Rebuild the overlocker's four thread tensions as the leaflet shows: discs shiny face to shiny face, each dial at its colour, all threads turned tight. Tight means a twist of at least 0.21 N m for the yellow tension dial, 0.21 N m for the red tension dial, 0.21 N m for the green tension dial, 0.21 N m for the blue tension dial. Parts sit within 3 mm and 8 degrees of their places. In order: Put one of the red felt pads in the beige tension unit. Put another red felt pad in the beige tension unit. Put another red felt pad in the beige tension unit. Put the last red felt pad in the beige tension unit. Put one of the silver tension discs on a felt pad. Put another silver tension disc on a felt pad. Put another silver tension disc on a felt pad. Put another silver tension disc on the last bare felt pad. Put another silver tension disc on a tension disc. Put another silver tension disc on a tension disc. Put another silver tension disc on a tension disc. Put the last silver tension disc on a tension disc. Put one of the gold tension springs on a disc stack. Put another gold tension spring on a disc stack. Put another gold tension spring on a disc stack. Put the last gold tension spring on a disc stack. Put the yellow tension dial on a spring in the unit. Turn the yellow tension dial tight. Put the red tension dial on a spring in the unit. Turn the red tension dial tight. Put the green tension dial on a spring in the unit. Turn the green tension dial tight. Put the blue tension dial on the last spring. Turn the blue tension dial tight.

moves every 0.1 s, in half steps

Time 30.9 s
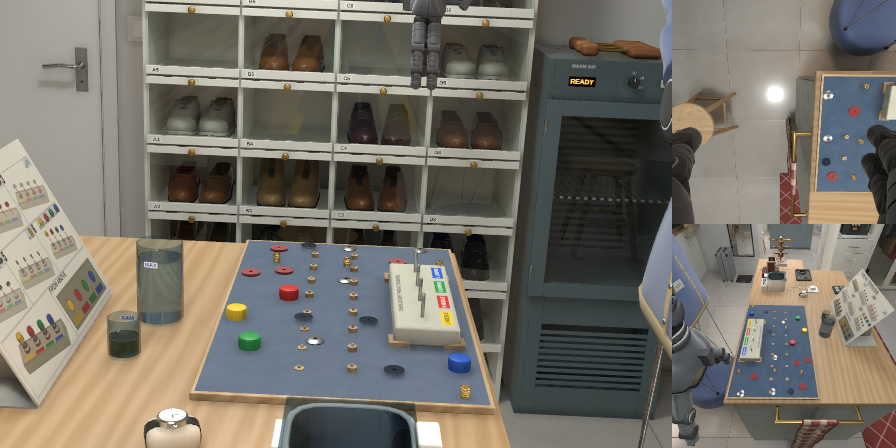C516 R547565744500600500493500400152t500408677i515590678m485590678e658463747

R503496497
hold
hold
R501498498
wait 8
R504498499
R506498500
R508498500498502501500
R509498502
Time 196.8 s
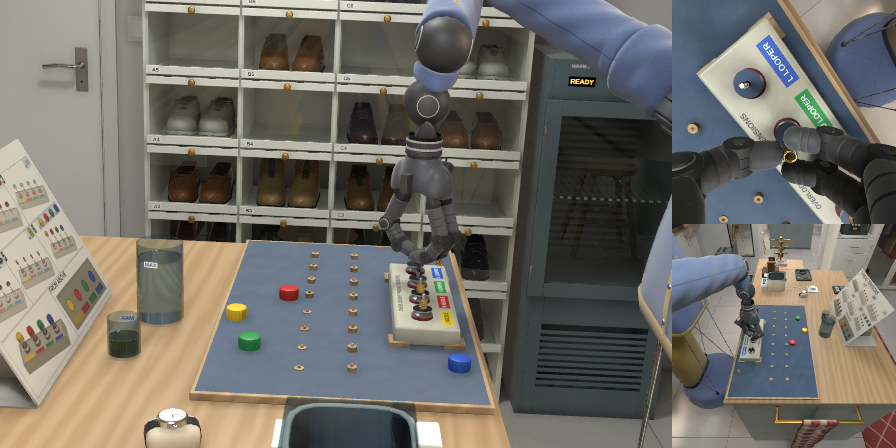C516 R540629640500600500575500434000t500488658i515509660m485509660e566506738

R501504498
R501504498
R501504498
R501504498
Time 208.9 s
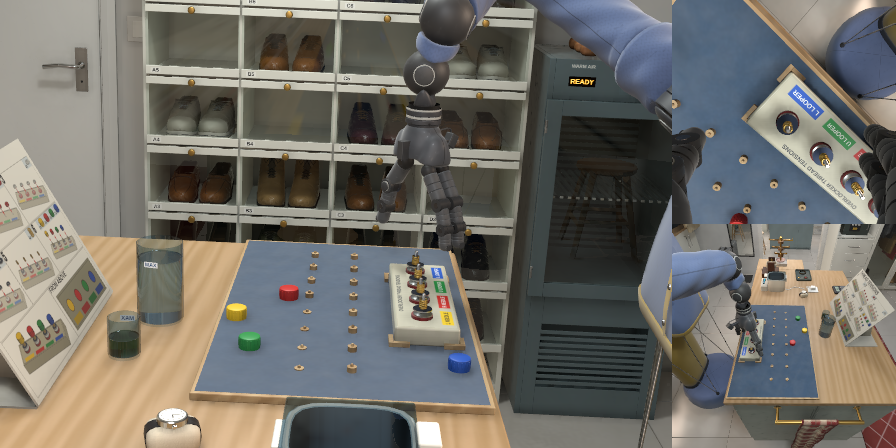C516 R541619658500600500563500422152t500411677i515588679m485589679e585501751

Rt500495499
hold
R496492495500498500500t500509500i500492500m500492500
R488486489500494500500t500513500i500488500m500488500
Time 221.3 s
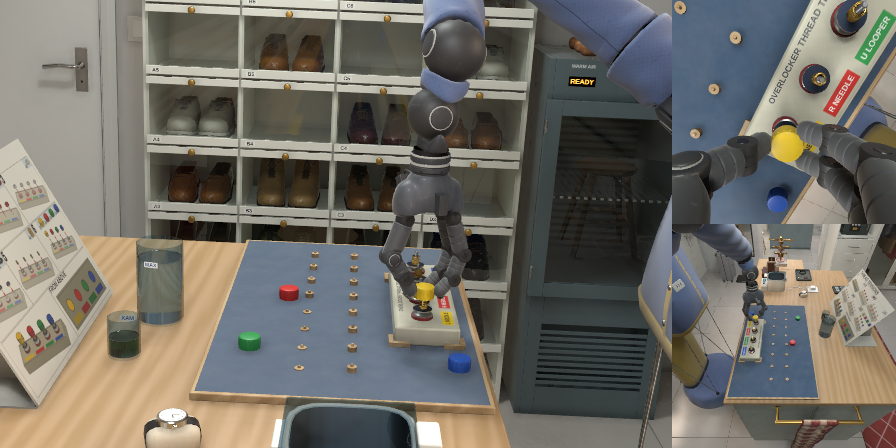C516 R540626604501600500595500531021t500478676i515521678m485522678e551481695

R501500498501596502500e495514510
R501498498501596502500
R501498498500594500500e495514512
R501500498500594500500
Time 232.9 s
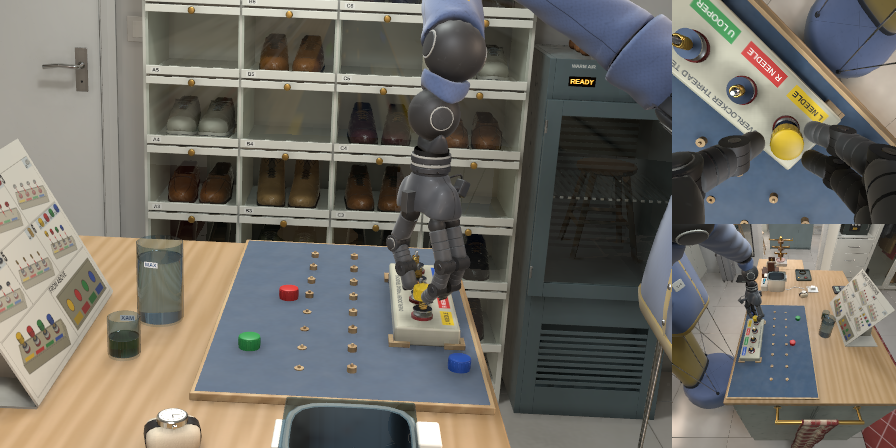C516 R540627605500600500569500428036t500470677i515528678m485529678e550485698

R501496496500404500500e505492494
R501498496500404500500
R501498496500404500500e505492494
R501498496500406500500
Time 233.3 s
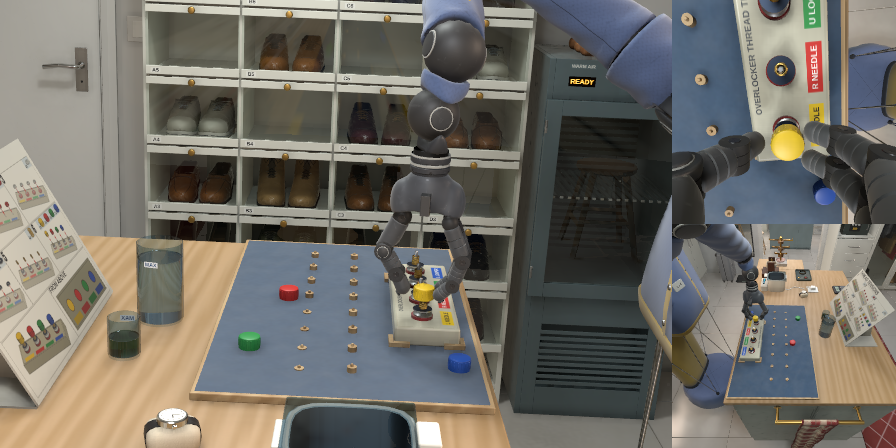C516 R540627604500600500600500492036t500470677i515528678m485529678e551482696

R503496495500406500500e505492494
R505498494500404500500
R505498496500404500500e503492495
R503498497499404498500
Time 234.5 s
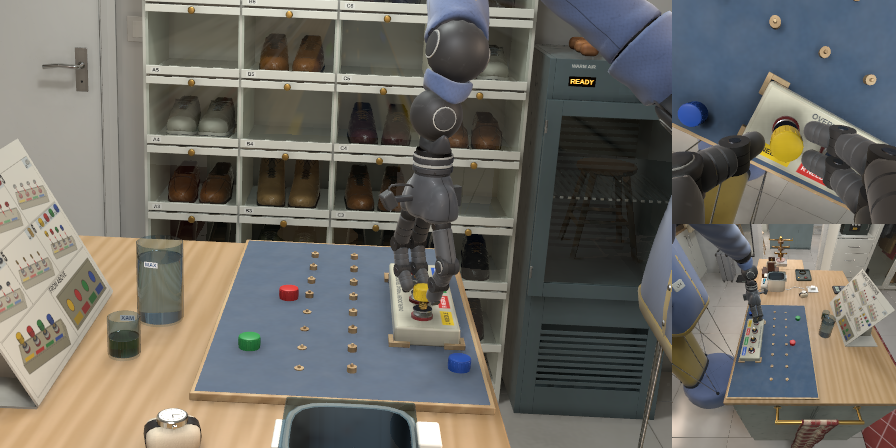C516 R541626604500600500451500587036t500470677i515528678m485529678e554476690

R504498499500406500500e506492500
R502498499499406498500
R502498499499404498500e506492500
R502498499500404500500
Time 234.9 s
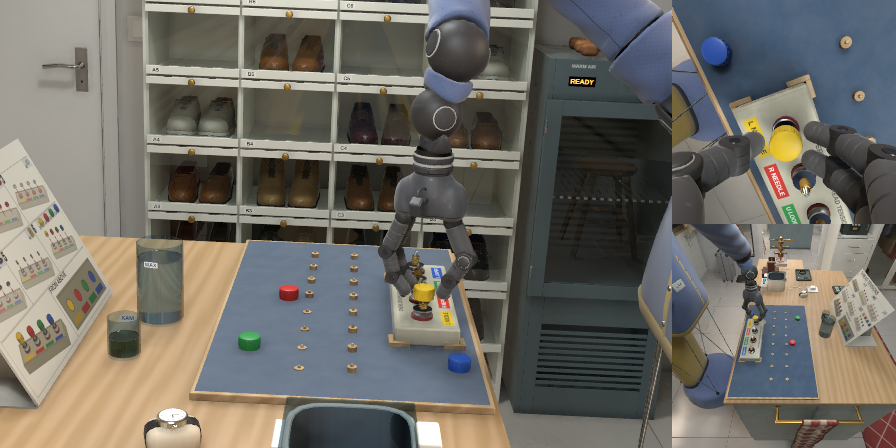C516 R541626604500600500406500533036t500470677i515528678m485529678e555473689

R502498499500424500500t500505500i500496500m500495500
R502496499500460500500e503498503
Rt500505500i500496500m500495500
Rt500505500i500496500m500495500
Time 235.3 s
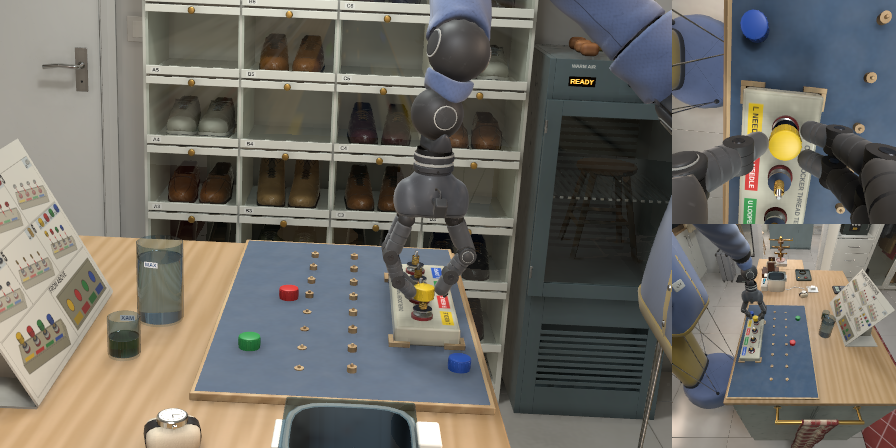C516 R541626604500600500400500497028t500474677i515525678m485524678e556472689

R503500497500510500500t500499500i500496500m500495500
R501498498500520500500t500499500i500496500m500495500
R501498498500540500500t500501499i500501500m500499499
R503498497500570500500t500510497i500497499m500495498e495508506
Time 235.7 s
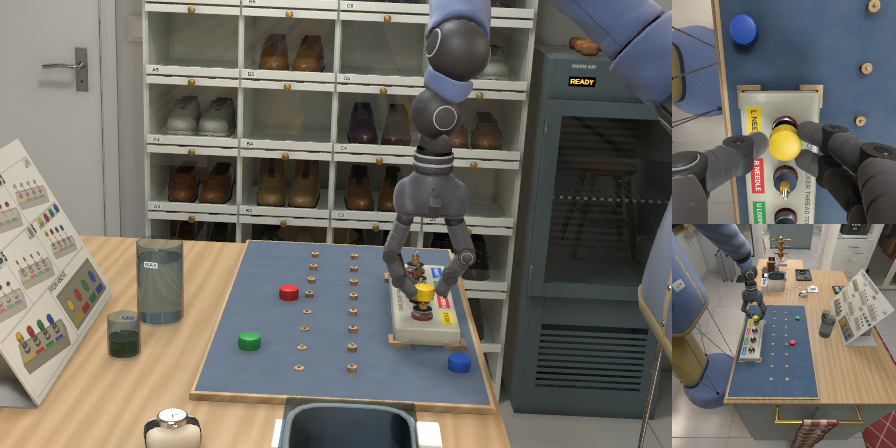C516 R541626604500600500401500514026t500474677i515522678m485522679e555473689

R503498495501590502500t500517494i500492497m500490496
R501498496501596502500t500521492i500486495m500485494
R499498496500598500500t500519493m500484495e495514510
R499498496500598500500
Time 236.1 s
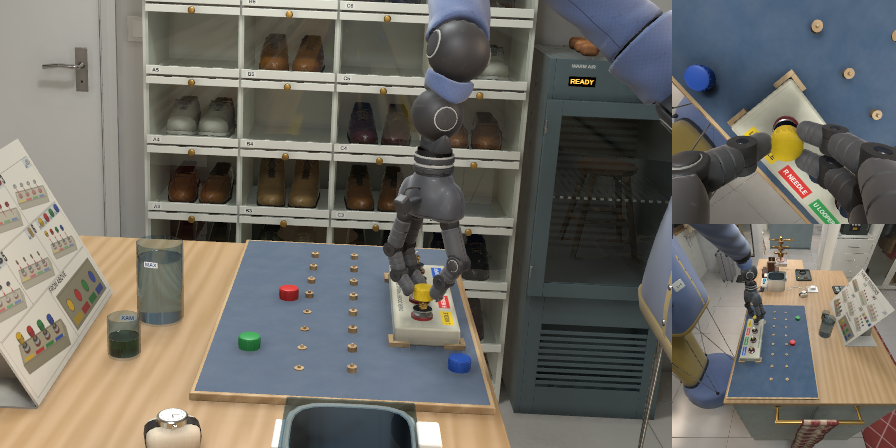C516 R541626604500600500433500575022t500477676i515521677m485522678e554475690

R499496496501596502500
R499498496501596502500m500484494e493514511
R499498496500596500500
R499498496500598500500e495512510
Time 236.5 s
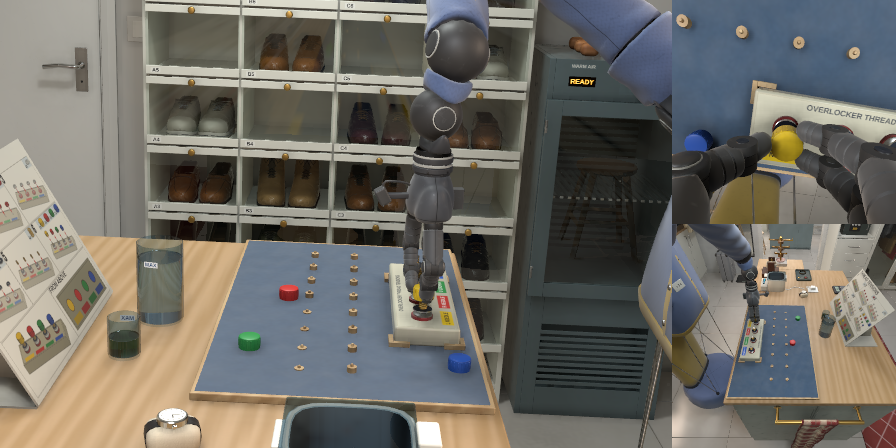C516 R541626604500600500500500600021t500478676i515521677m485522678e553478692

R499498498500598500500
R499498498502596501500e494512508
R499498498502596501500
R499498498501596502500e495512512
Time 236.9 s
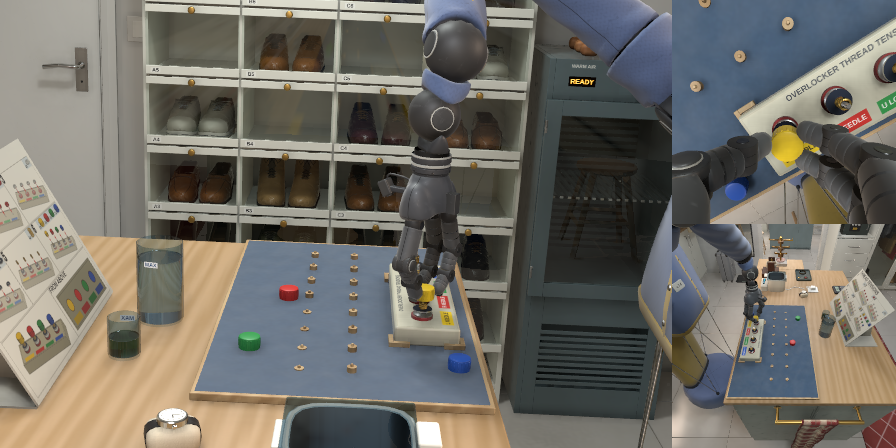C516 R540626604500600501566500575021t500478676i515521677m485522678e552480693

R499498498500598500500
R501498498500598500500e497512511
R501498498501596502500
R501498498501596502500e497512511
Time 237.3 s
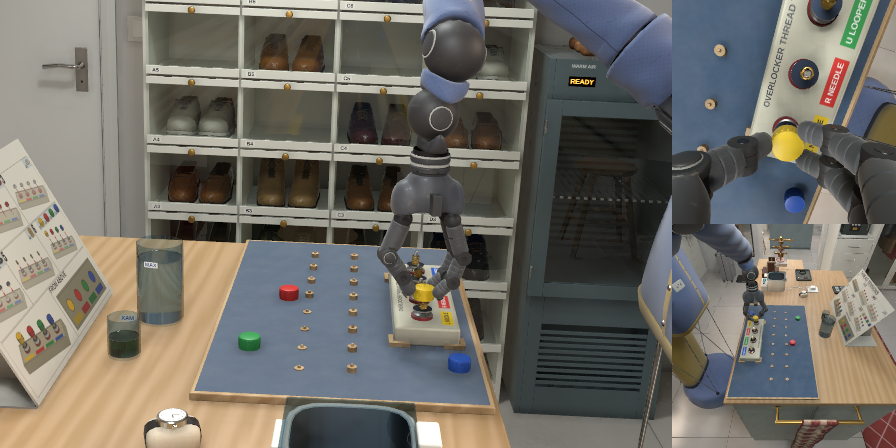C516 R540626604500600500599500512021t500478676i515521677m485522678e551482695

R501498498500596500500
R501498498500598500500e495512512
R501498498501598502500
R503498497502596501500
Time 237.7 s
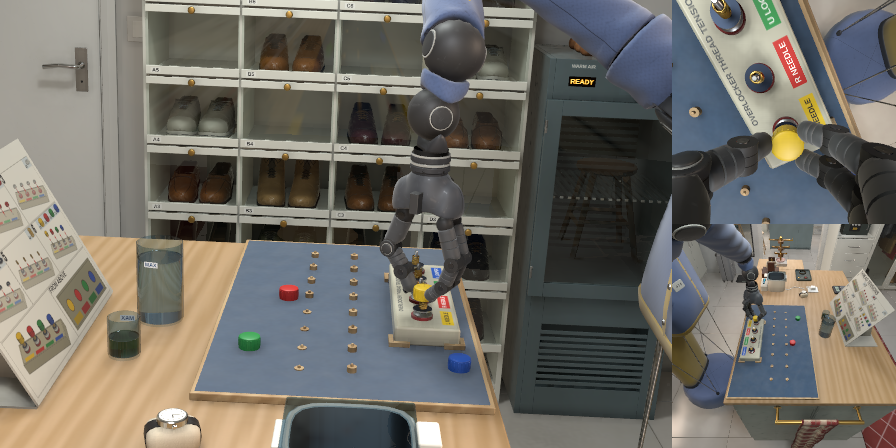C516 R540627605500600500582500442021t500478676i515521677m485522678e550484697

R501498498500596500500e499512511
R501498498500598500500
R503498497501598502500
R503498495501596502500e496512507
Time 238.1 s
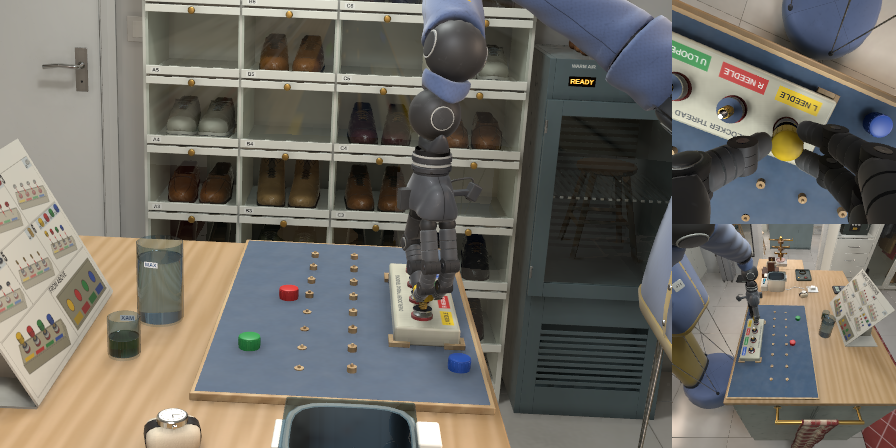C516 R541627605500600500522500403021t500478676i515521677m485522678e549487699

R501498496500596500500
R501498496500598500500e498510507
R501498496501598502500
R503498495501596502500
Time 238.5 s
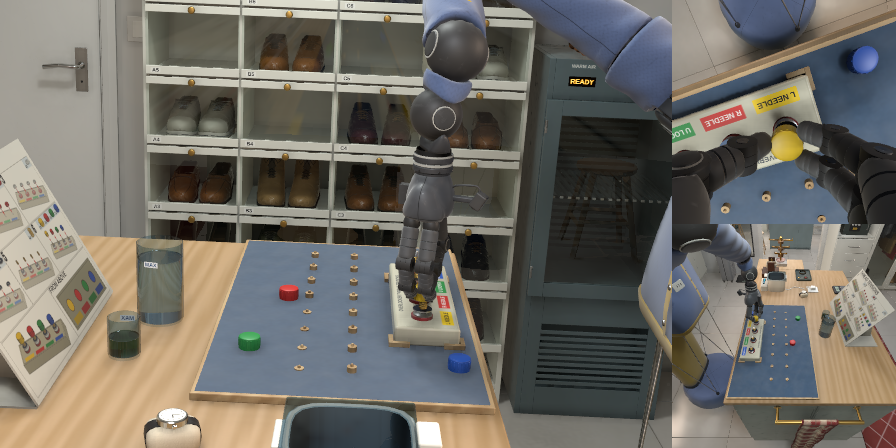C516 R541627605500600500452500412021t500477676i515521677m485522678e549488699

R501498496500596500500e496512507
R501498496500590500500
R501498496501558502500
hold
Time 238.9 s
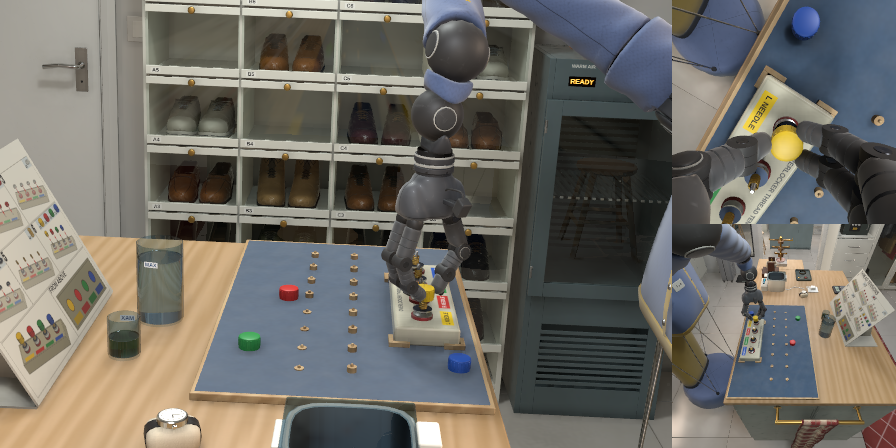C516 R541627605500600500411500455021t500477676i515521677m485522678e548490700

R499498498500502500500
hold
Rt500514495i500490497m500488496
R499498498500496500500t500505499i500497499m500496499
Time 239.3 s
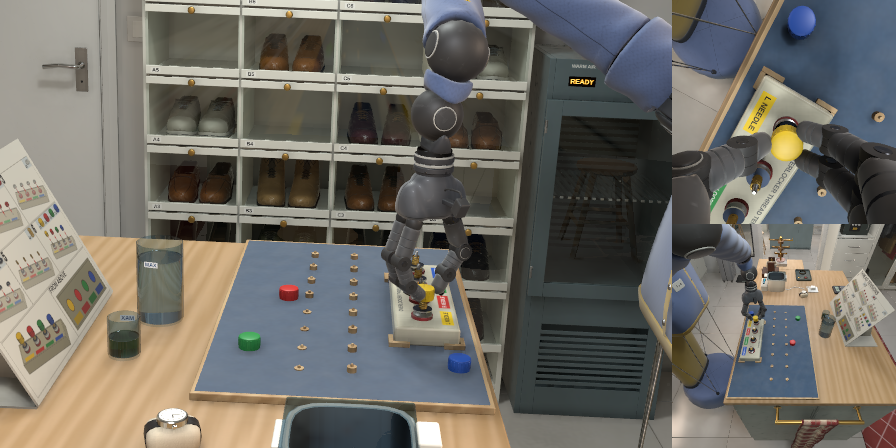C516 R541627605500600500410500456022t500477676i515521677m485522678e548490700

R499498498500494500500t500499500i500501500m500501500
R501498498501494502500t500498500i500502500m500502500
R501498498501492502500t500497500i500503500m500504500
R501498498500484500500t500497500i500504500m500505500
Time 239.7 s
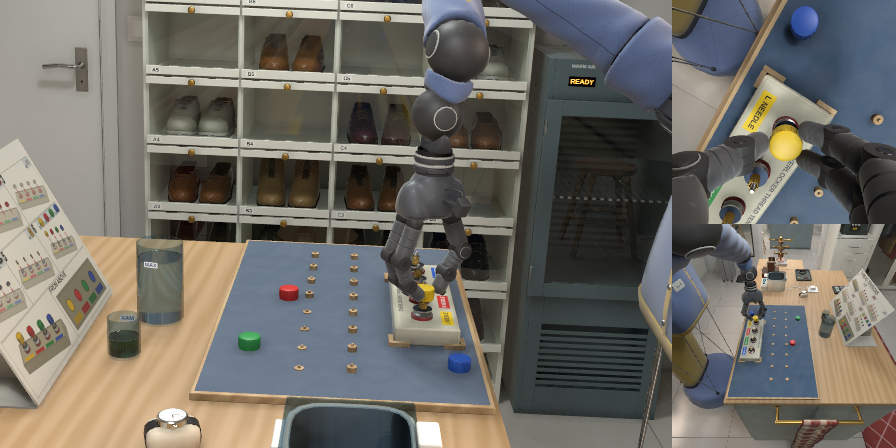C516 R541627605500600500412500453027t500474677i515523678m485524678e548490700

R502498499500472500500t500496499i500505500
R502498499500444500500m500503500e504494501
R499498498500418500500t500498500
R499498498500406500500e506492498
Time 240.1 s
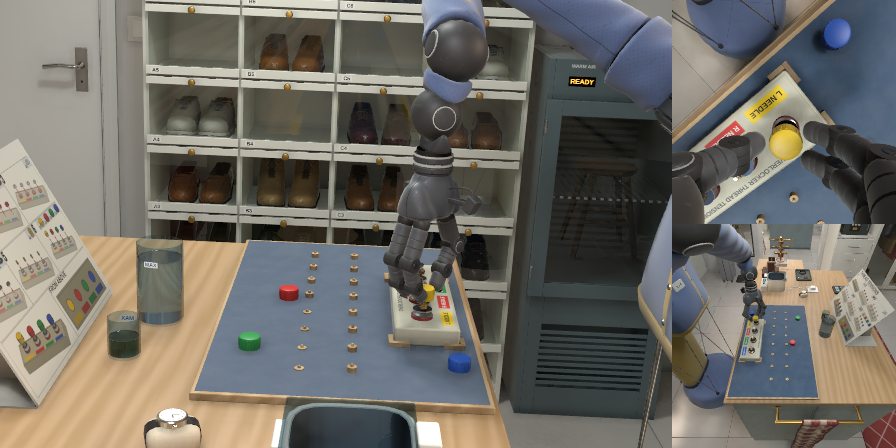C516 R541627605500600500437500422035t500470676i515527678m485528678e548489700

R500498500500406500500
R499496498500404500500e504494499
R499498498500404500500
R499498498500404500500e503494497
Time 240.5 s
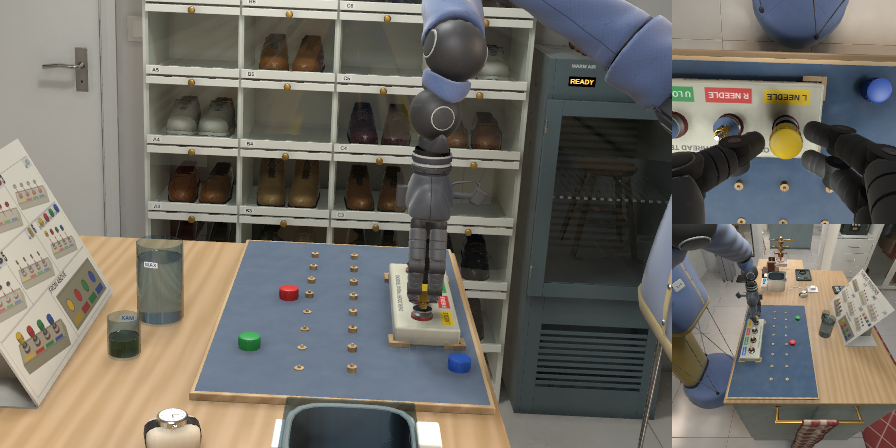C516 R540627605500600500504500400035t500470677i515528678m485528678e549487699

R501498498500404500500
R501496496500404500500e505492496
R501498496500404500500
R499498496500404500500e503492497
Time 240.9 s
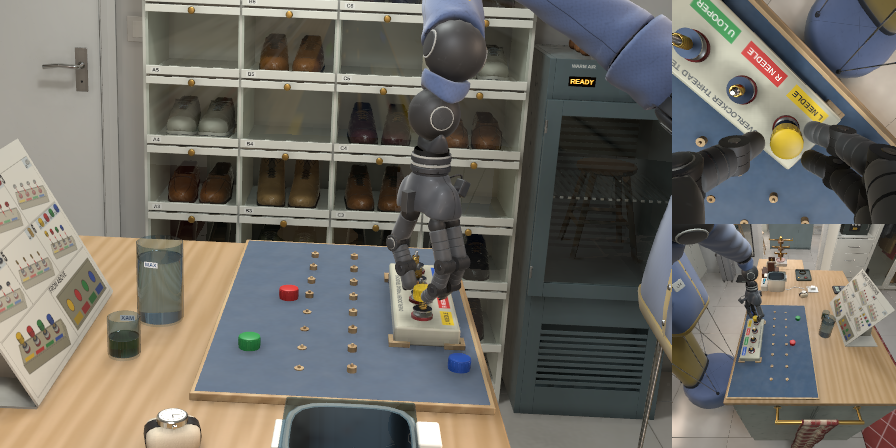C516 R540627605500600500570500428035t500470677i515528678m485528678e550485698

R501498498500406500500
R501496498500406500500e505492496
R503496495500404500500
R503496495500404500500e505492494
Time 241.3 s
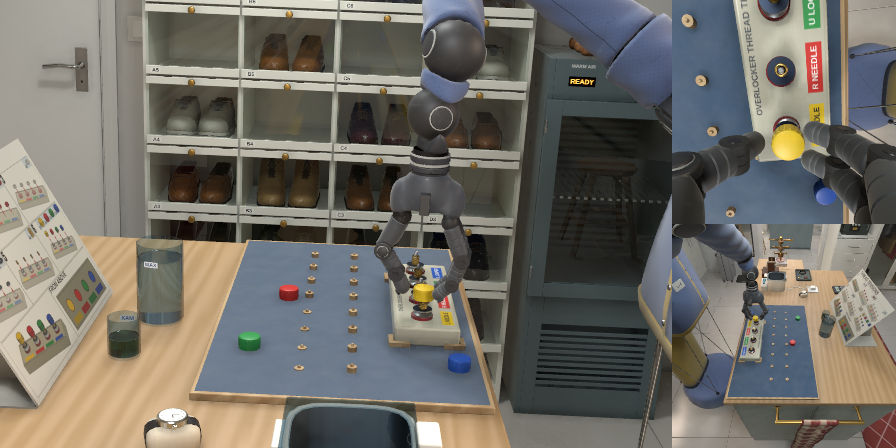C516 R540626604500600500600500491035t500470677i515528678m485528678e551482696

R503498495500404500500
R503498495500404500500e503494495
R503498497500404500500
R503498497500404500500e505492496
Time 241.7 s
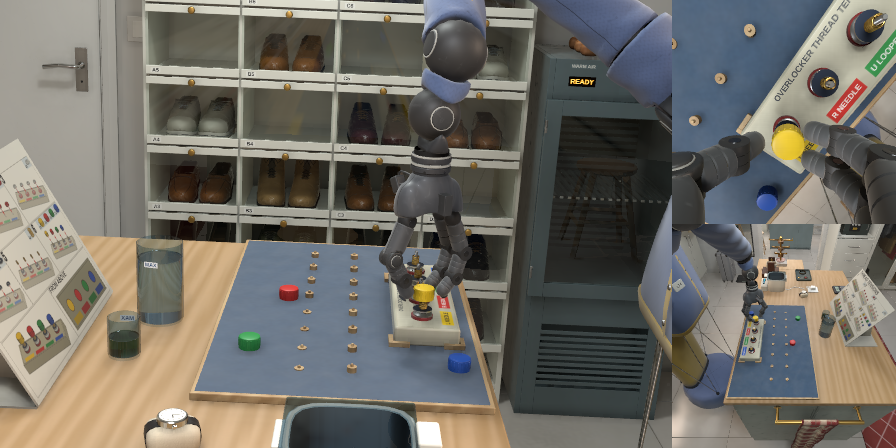C516 R540626604500600500580500560035t500470677i515528678m485528678e551480694

R503498497500404500500
R503496497500406500500e505492496
R503498497499406498500
R505498496499404498500e505492496
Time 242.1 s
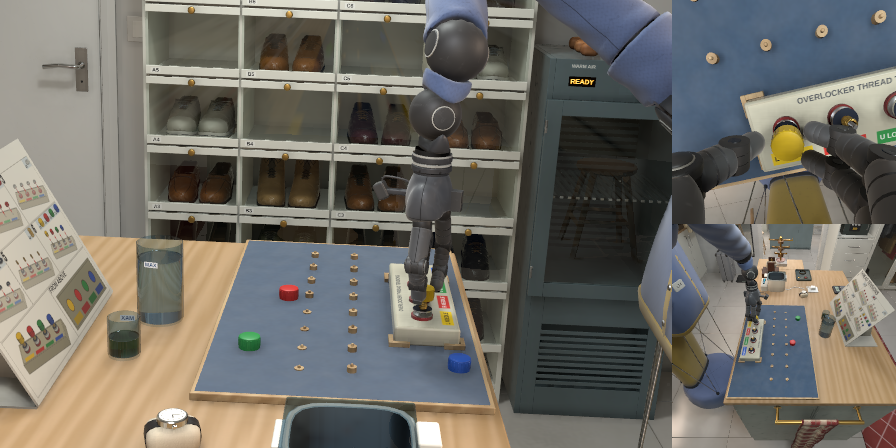C516 R540626604500600500521500598035t500470677i515528678m485528678e552478692

R504498499500404500500
R504496499500404500500e505492496
R504498499500404500500
R504498499500404500500e506492498
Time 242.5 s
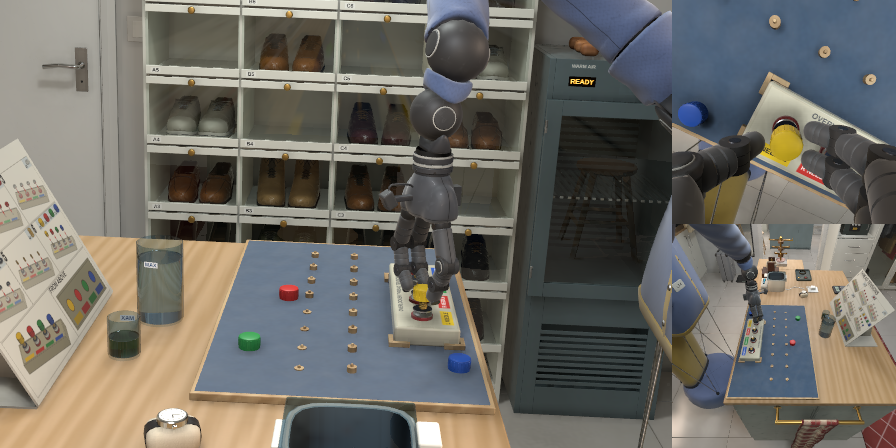C516 R541626604500600500451500587035t500470677i515528678m485528678e554476691

R504498499500404500500
R504496499499404498500e506492498
R502498499499406498500
R502498499500406500500e504492499
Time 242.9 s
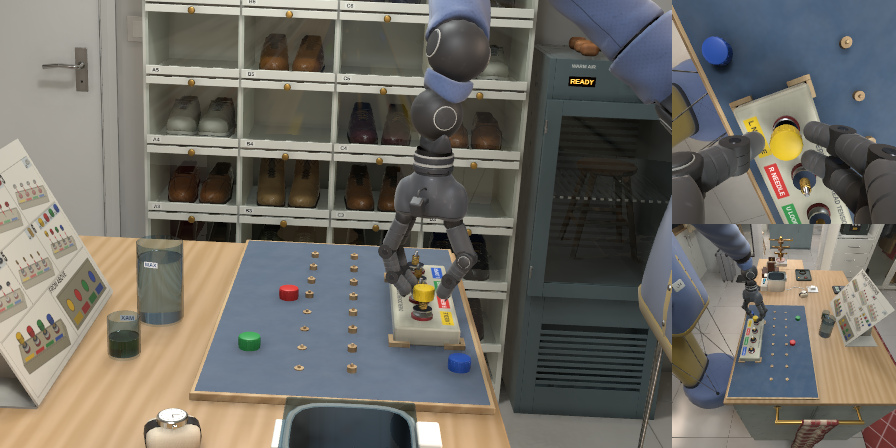C516 R541626604500600500406500533035t500470677i515528678m485528678e555473689

R502498499500424500500t500505500i500496500m500495500
R502496499500458500500
Rt500505500
R502498499500502500500t500505500i500496500m500495500
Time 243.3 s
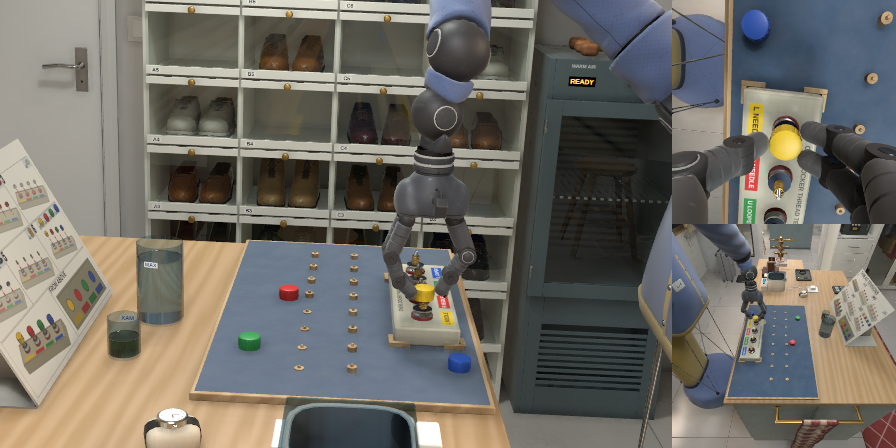C516 R541626604500600500400500497027t500474677i515524678m485524678e556472689

R501498498500512500500t500501500i500496500m500495500
R501498498500520500500m500499500
R501498498500540500500t500504499i500499500m500498499e499504502
R503498495501568502500t500512496i500495498m500492497
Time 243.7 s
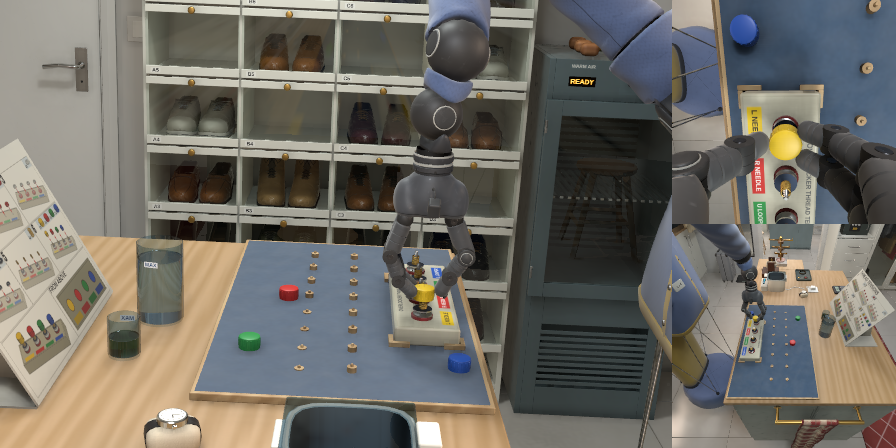C516 R541626604500600500401500514025t500475677i515522678m485523678e555473689

R503498495501588502500t500519493i500490496m500487495
R501498496500594500500t500521492i500487496m500485495e495514510
R499498496500594500500i500487495m500484494
R499496496502594499500i500487496m500485495e494512508
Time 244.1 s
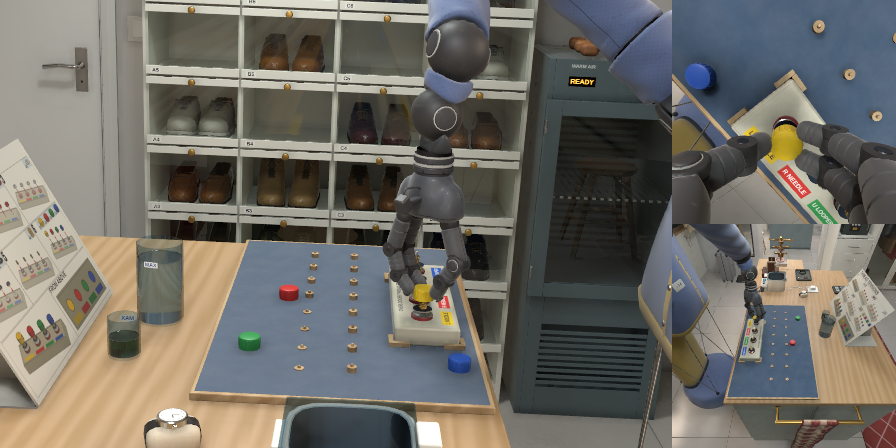C516 R541626604500600500432500573021t500478676i515521677m485522678e554475691

R499496496500596500500
R499498496501594502500e495510510
R499496498501594502500
R499496498502594501500e494510508
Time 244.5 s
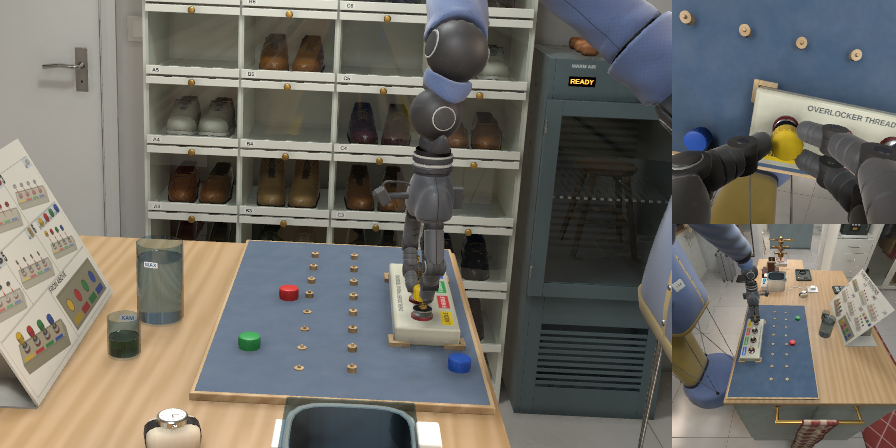C516 R541626604500600500496500600021t500478676i515521677m485522678e553477692

R499498498500594500500
R499496498500594500500e495512512
R499496498501594502500
R501498498502594501500e496510507
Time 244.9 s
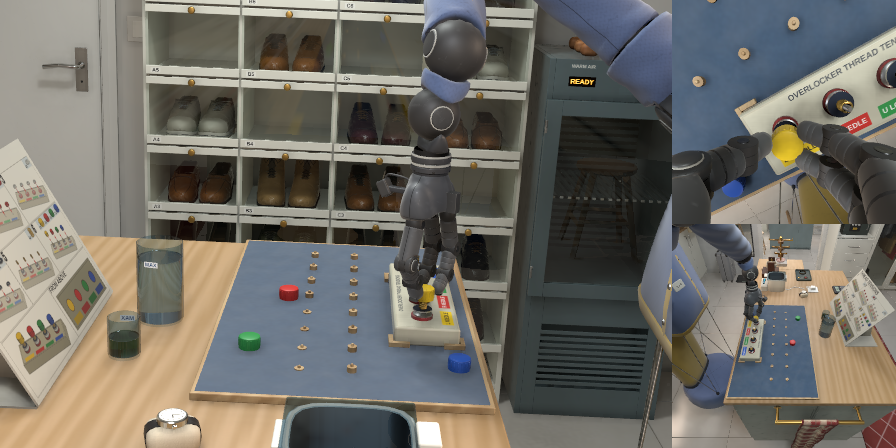C516 R540626604500600500562500578021t500478676i515521678m485522678e552479693

R502496499500594500500
R502496499500596500500e498512513
R502496499501596502500
R501496498502594501500e494510508
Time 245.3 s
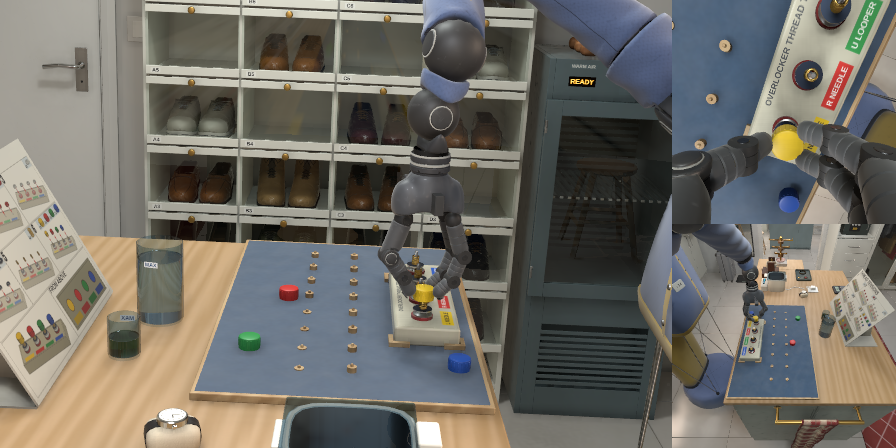C516 R540626604500600500598500518021t500478676i515522678m485522678e551482695

R501496498500594500500
R501496498500594500500e498512513
R504496499501594502500
R503496497501594502500e498510509
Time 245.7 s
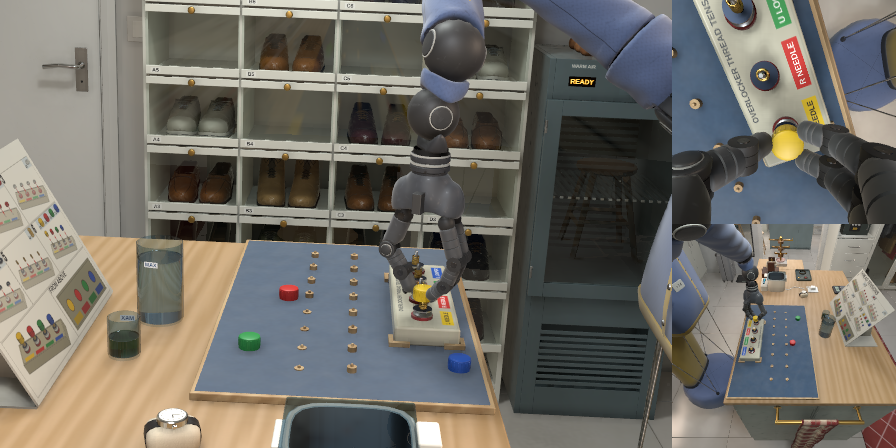C516 R540626605500600500587500450021t500478676i515521678m485522678e550484697

R503496497500594500500
R503496497500596500500e497512509
R503496497501596502500
R503496495501596502500e496510507
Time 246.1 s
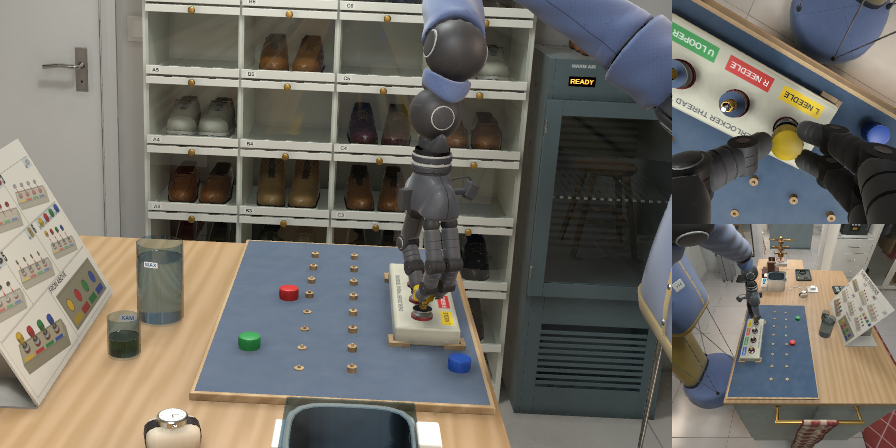C516 R541626605500600500533500406021t500478676i515521678m485522678e550486698

R503496495500594500500
R503496495500594500500e498512509
R501496496500596500500
R501496496501588502500e498510507
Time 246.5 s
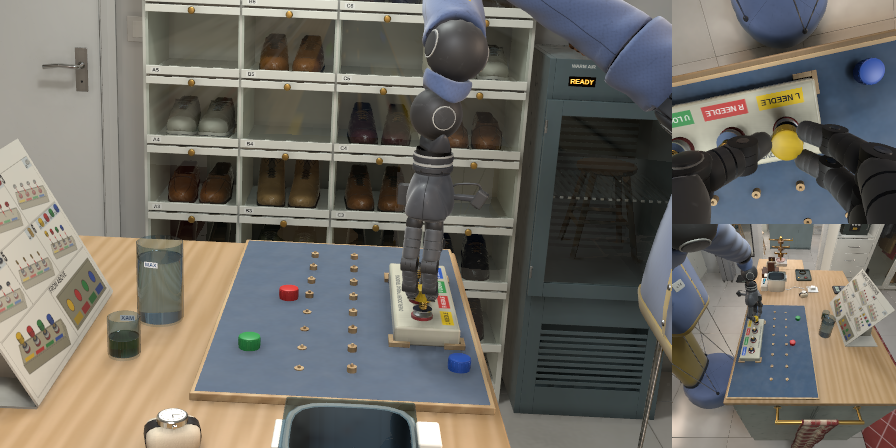C516 R541626605500600500464500407021t500478677i515521678m485522678e549488700

R501496496501554502500
Rm500483494
hold
hold
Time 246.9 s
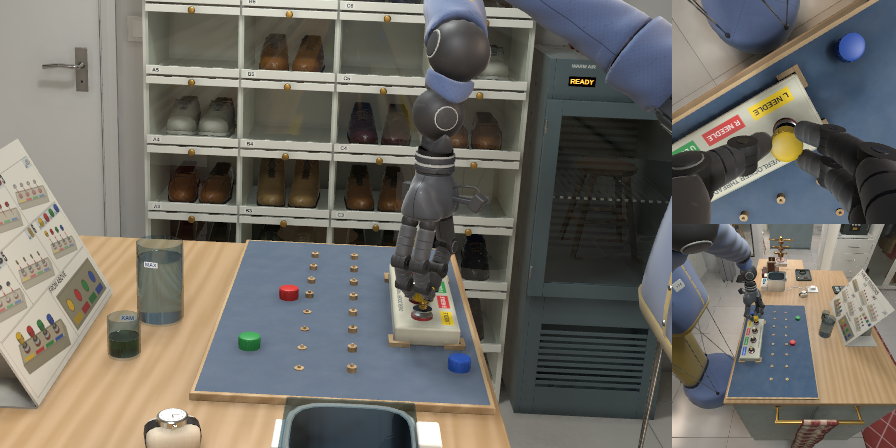C516 R542626605500600500444500417021t500478677i515519677m485523678e549488700

R498496499500498500500t500513495i500493497m500488496
R498496499500494500500t500504499i500498499m500496499
R498496499500492500500t500499500i500501500m500501500
R498496499500492500500t500498500i500502500m500502500
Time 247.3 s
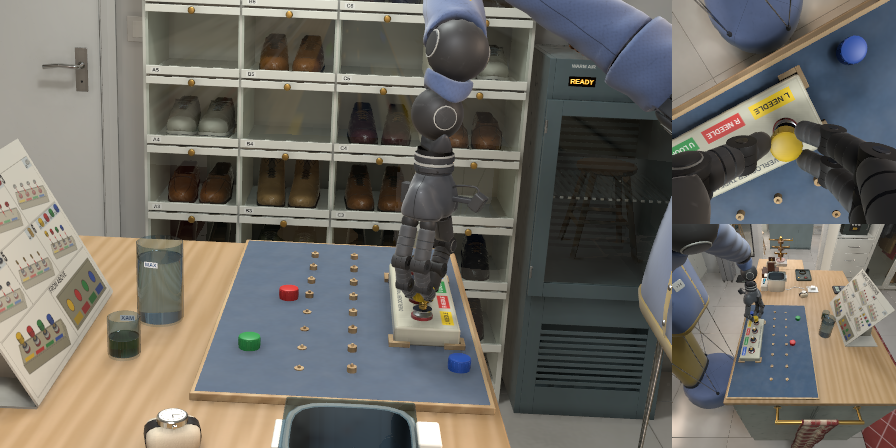C516 R541626605500600500448500415023t500476677i515520677m485524678e549488700

Rt500497500i500503500m500503500
Rt500496500i500505500m500505500
Rt500495499i500507500m500504500
Ri500508501m500502500
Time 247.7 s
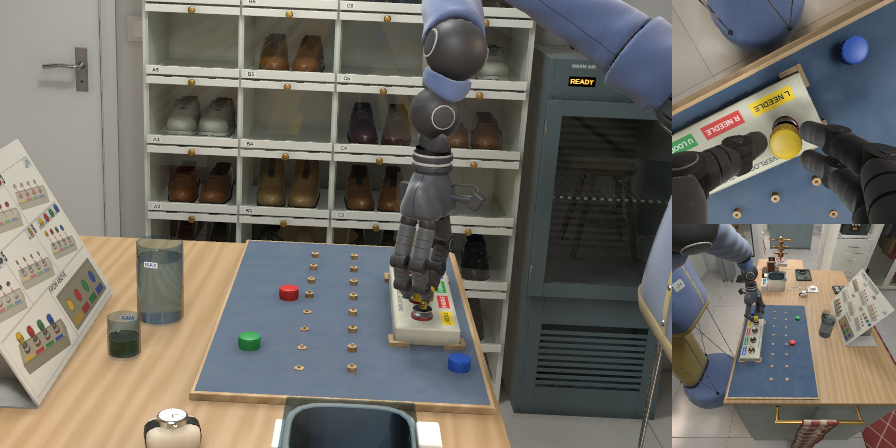C516 R541626605500600500449500414032t500472677i515525678m485528678e549488700

R501496498t500498500i500504501
R501484498501496502500
R496470501501488502500
R476466516502466499500e523482520
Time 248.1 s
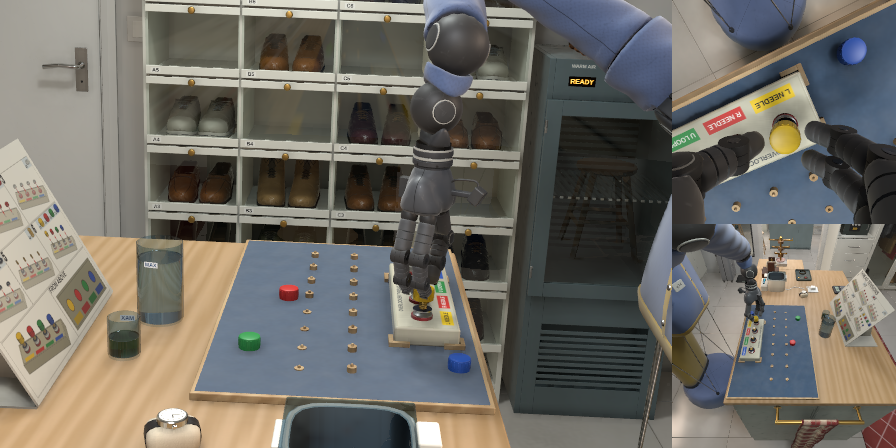C516 R540623605500600500453500412037t500470677i515529678m485529678e550487701

R452470529502444499500e526486530
R441484534499430498500e520496532
R440494535500424500500e514500527
R443502534500422500500e508504520
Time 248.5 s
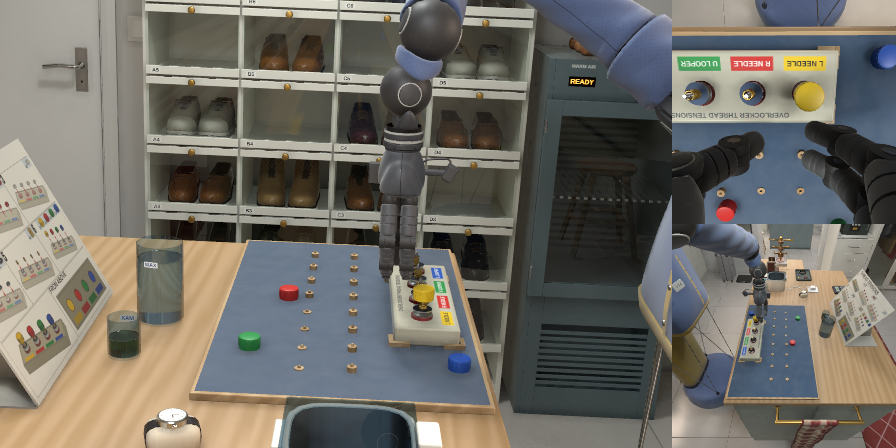C516 R528620613500600500500500400037t500470677i515529678m485529678e555484706

R447506533500422500500e507504515
R449506530501422502500e505502511
R450508530501422502500e502502508
R450510530501420502500e499504504
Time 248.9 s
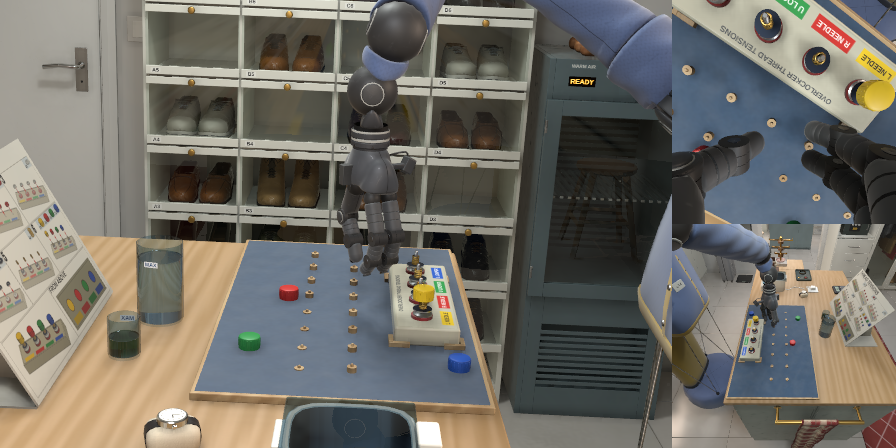C516 R517622620501600500555499417037t500470677i515529678m485529678e556485708

R450512530501420502500e499504502
R449512530501420502500e498504501
R447514531500418500500e497502497
R445518533500418500500e494504495
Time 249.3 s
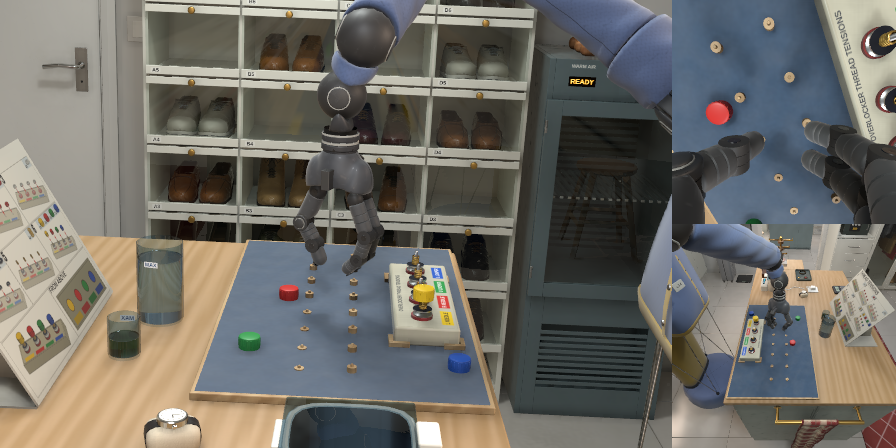C516 R505625627501600500593499463037t500470677i515529678m485529678e556485708

R441522534501418502500e492506494
R438524537499424502500e487516498
R440528537499440502500e478544517
R449532532501458502500e474566531
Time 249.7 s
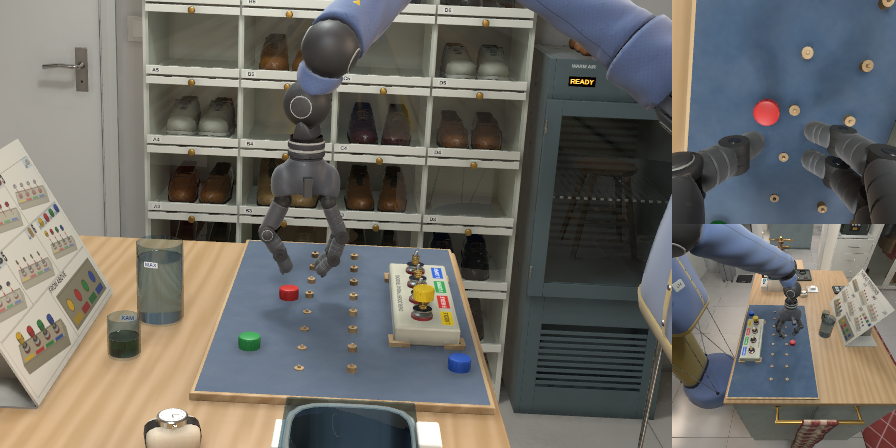C516 R492631636501600500599499517037t500470677i515529678m485529678e553489708

R468528520501480502500e476562526
R486518508e484542515
R496506499501500502500e492520507
Re496510501
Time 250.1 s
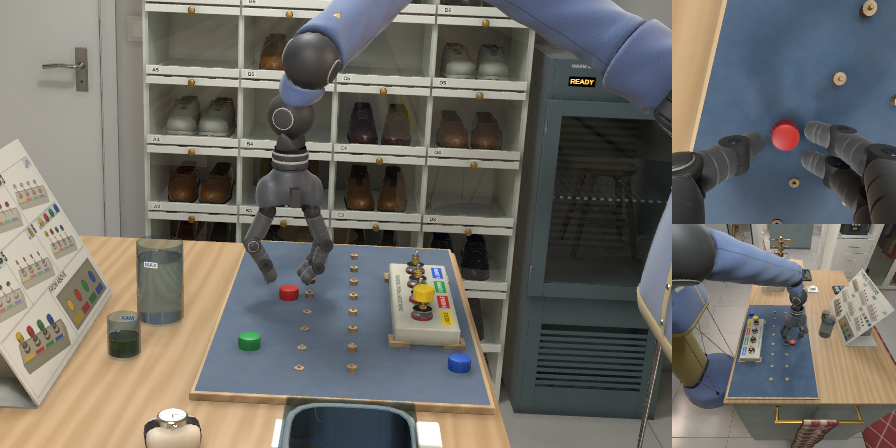C516 R486636639500600500597500526037t500470677i515529678m485529678e550497712

hold
hold
R502506499e492520507
R499516498e487534512
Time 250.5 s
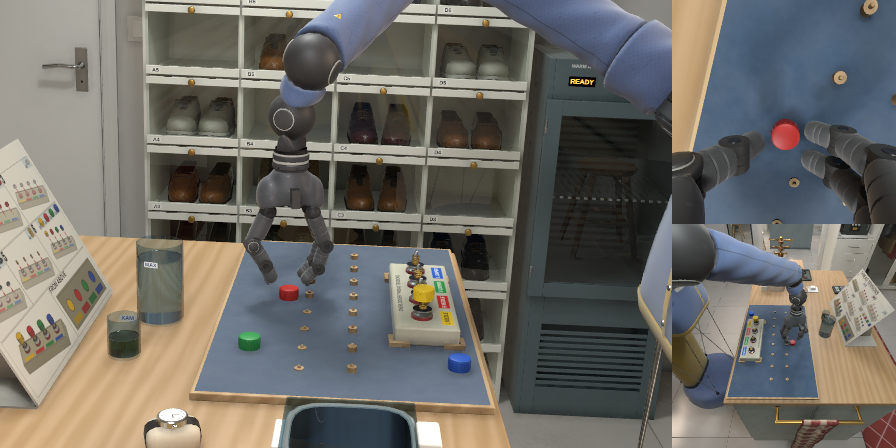C516 R487636639500600500597500526037t500470677i515529678m485529678e550498712

R499522498e485542513
R501522498e487540512
R503516497e489538514
R501508498e493530512
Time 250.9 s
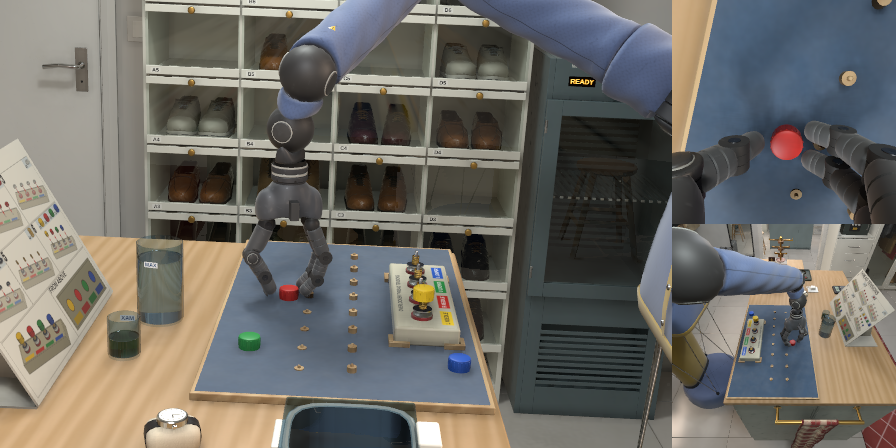C516 R486641639500600500597500526037t500470677i515529678m485529678e547506715

R502502499e496518507
hold
hold
Rt500505500i500495500m500496500
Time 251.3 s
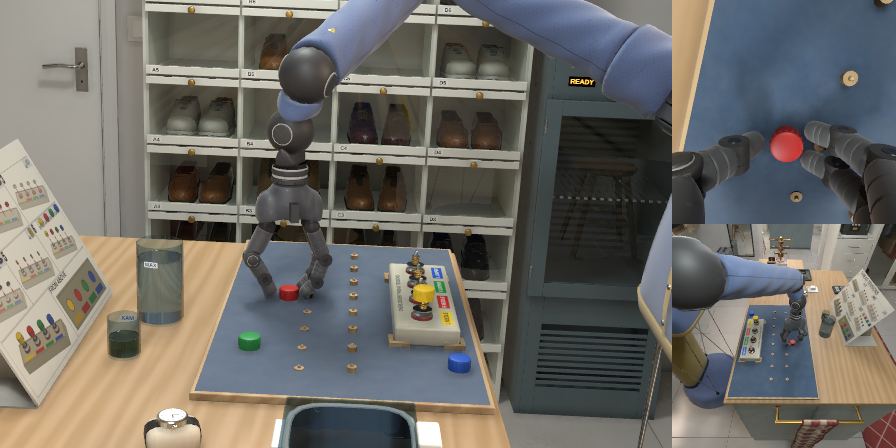C516 R486642639500600500597500526036t500470677i515529678m485528678e547507716

Rt500506500i500494500m500495500
R501498498i500494500m500495500
Rt500506500i500494500m500495500
Rt500501500i500494500m500499500
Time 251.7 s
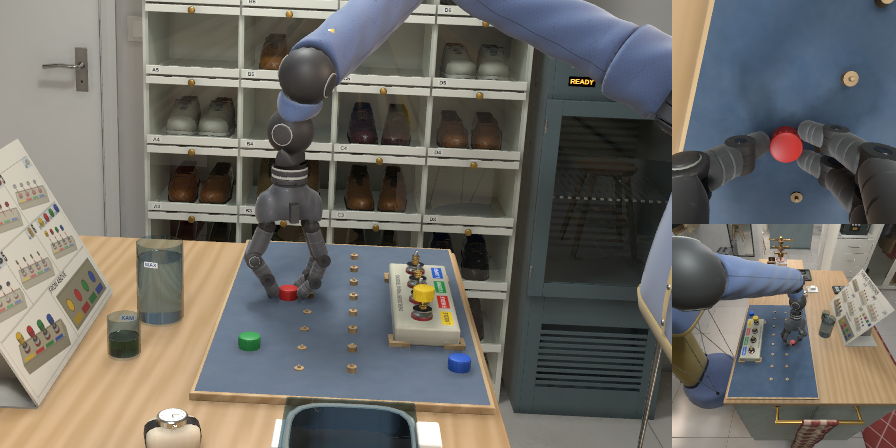C516 R486642639500600500597500526025t500475677i515522679m485524679e547508716

Ri500494500
Rt500506498i500496498m500495498
Rt500514495i500493497m500490497
Rt500517494i500491496m500488496
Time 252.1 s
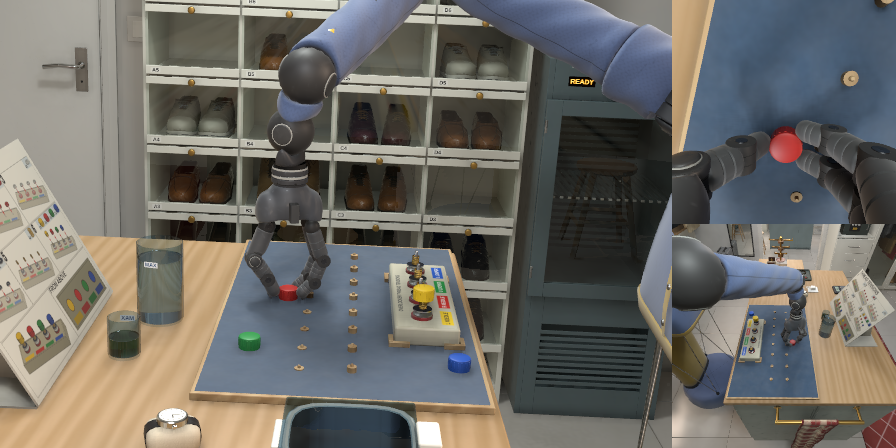C516 R486642639500600500597500526023t500477677i515520678m485523678e547507716

hold
Rt500514495i500490496
hold
hold
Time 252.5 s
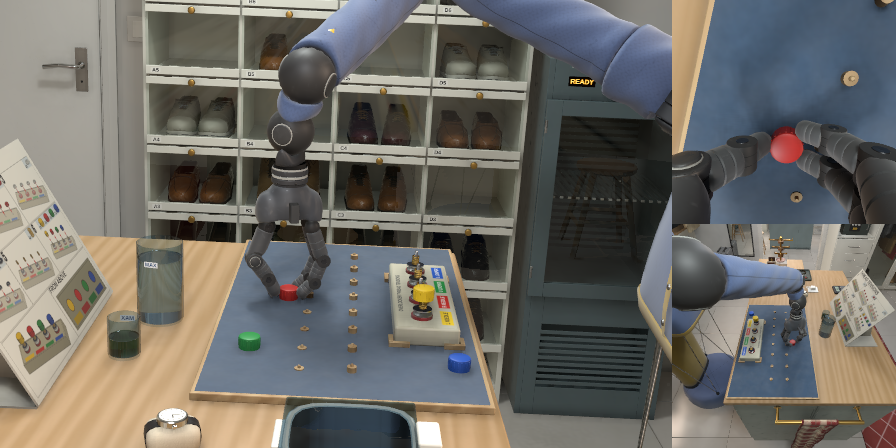C516 R486642639500600500597500526022t500477676i515520678m485523678e547507716

R501488498
R504476499500496500500
R515462495500484500500
R531454491500468500500
